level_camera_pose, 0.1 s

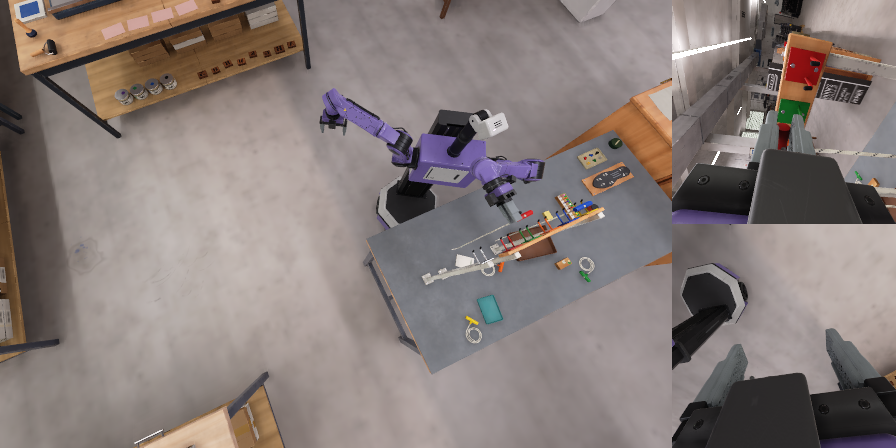R -18 1184 798, 0 100 0, -99 0 15, 94. L 627 955 284, 43 6 -90, -2 100 5, 16. Base. Camera 1635, -1 96 27, 100 1 0
R495796450500600500401500515094 L657739321543506410498600505016 B500500500

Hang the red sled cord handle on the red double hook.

R495796449500600500401500515094 L643739314541505409498600504000
